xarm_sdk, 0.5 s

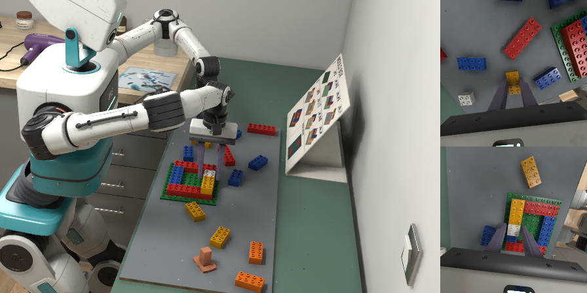R 437 12 52, 0 0 -100, -100 0 0, 41. L 390 251 27, 0 0 -100, -34 -94 0, 30. Base. Camera 517 -1508 1024, -3 87 -50, 99 9 9
right.set_servo_cartesian([436.7, 12.2, 51.9, -179.9, 0.1, -89.8])
right.set_gripper_position(274)
left.set_servo_cartesian([390.0, 250.8, 27.2, -180.0, 0.0, -20.0])
left.set_gripper_position(201)
base.move(0.0, 0.0, 0.0)

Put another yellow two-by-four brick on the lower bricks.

right.set_servo_cartesian([468.4, -48.4, 86.4, -179.9, 0.1, -89.8])
right.set_gripper_position(321)
left.set_servo_cartesian([398.9, 214.7, 73.9, -180.1, -0.2, -33.3])
left.set_gripper_position(137)
base.move(0.1, 0.0, 0.0)
